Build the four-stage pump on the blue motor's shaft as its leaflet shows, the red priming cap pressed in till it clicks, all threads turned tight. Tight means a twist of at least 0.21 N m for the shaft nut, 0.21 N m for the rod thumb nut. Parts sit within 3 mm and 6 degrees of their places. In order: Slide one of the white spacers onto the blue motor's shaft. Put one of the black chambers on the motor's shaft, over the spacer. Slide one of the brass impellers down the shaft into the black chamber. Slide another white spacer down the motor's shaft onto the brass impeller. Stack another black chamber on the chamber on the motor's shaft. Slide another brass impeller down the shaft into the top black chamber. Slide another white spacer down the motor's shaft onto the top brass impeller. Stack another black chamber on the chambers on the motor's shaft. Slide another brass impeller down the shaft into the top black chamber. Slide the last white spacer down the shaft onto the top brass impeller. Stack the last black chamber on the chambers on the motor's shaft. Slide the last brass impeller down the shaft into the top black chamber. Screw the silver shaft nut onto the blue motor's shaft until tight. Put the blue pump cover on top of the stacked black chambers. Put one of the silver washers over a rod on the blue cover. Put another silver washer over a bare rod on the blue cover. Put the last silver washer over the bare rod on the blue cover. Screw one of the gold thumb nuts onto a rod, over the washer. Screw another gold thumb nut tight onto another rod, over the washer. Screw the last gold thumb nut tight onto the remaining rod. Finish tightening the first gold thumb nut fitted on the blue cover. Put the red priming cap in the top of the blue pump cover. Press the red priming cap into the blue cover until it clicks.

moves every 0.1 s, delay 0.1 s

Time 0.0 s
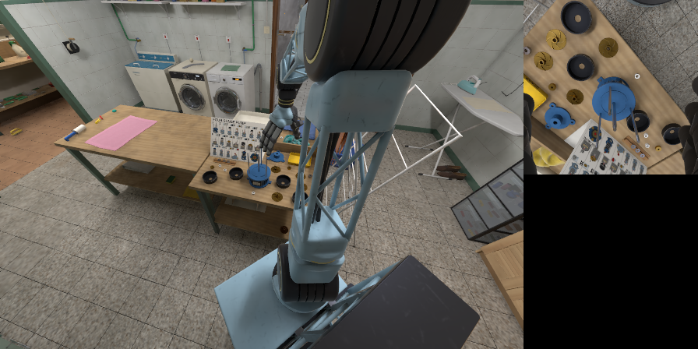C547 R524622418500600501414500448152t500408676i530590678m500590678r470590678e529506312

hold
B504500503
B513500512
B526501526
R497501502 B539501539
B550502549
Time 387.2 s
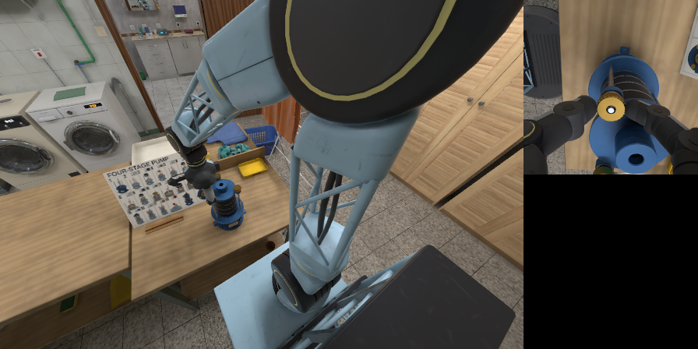C547 R449639352500600500454500589028t500473676i530600674m500525678r470599675e521503290

Rt500496500m500502500
Rt500497500
R500500500500491500500t500499500m500501500
R500500500500475500500i500502499r500502499
R499500500500461500500i500512492m500501500r500513492
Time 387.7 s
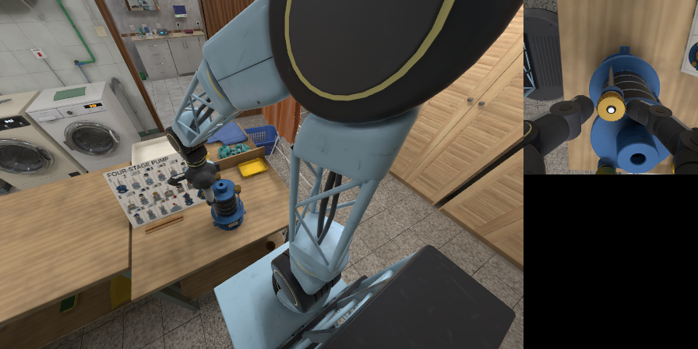C547 R449639352500600500452500588033t500470676i530600674m500526678r470599675e521503290

R500499500500456500500t500499500i500518488m500502500r500519488
R500499500499456500500i500518487r500518487
R500499500499456500500i500513490r500512491
R499500501500456500500i500508494r500508493
R499499500500456500500i500505496r500506495
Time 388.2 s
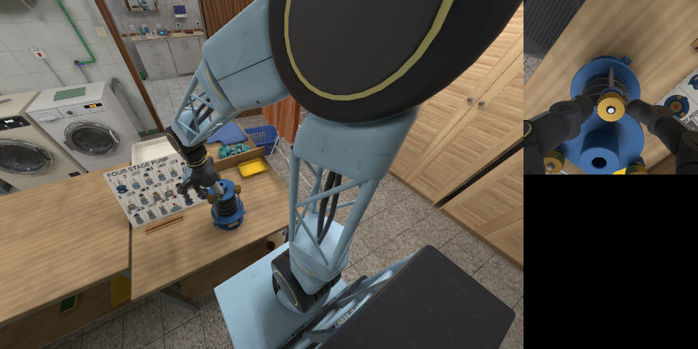C547 R449639352500600500406500534035t500470676i530620661m500528678r470619662e521503291

R500498500500456500500
R500498500500457500500
R500499500500457500500
R500499499499456500500
R500498500499456500500
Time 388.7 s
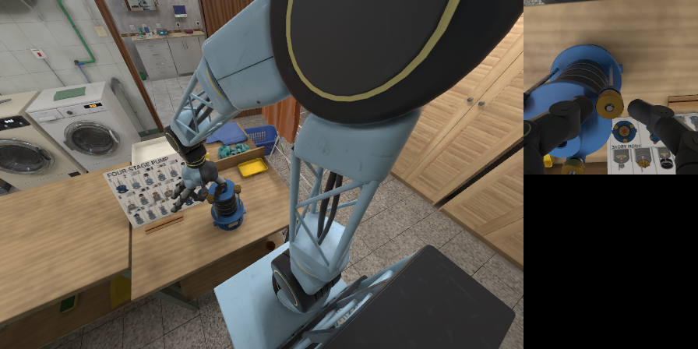C547 R449638352500600500409500459035t500470676i530624657m500528678r470625657e521503290

R500499500500456500500
R500499500500456500500
R500500500500456500500t500502500m500497500
R500501501499457500500t500504500m500496500
R500502500500457500500m500496500
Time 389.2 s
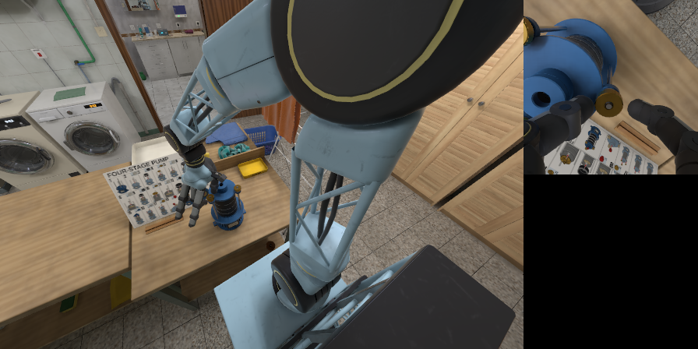C547 R449638352500600500464500407034t500470675i530624657m500528678r470625657e521503290

R500502500500456500500t500504500m500496500
R500502499500456500500t500504500m500496500
Rt500501500m500498499
R500501500500507500500t500504499i500498502m500493498r500498502
R500502500500534500500t500508497i500494505m500488495r500493506
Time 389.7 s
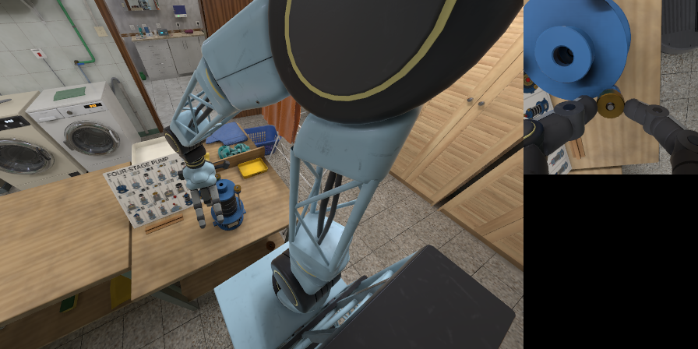C547 R449639352500600500532500405026t500474676i530624657m500523678r470625657e521503290

R500502500500544500500t500509497i500490508m500487496r500491508
R500501500500545500500t500510497m500487496r500491507
R500501500500544500500i500492506r500492506
R501501500500544500500i500492505r500493505
R501501500500544500500i500492505r500497502
